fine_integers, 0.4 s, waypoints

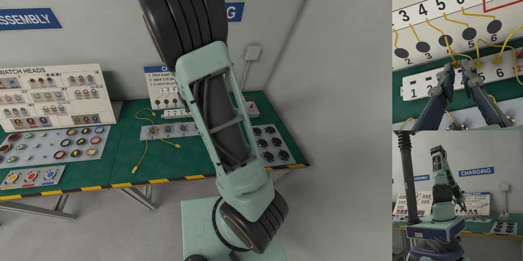R 610 110 86, 65 1 -76, 0 -100 -1, 14. Base. Camera -6 127 650, 60 -7 -79, -11 -99 0
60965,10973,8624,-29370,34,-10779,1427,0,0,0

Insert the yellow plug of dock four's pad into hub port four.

60840,10941,8098,-29376,31,-10784,0,-10,12,-1
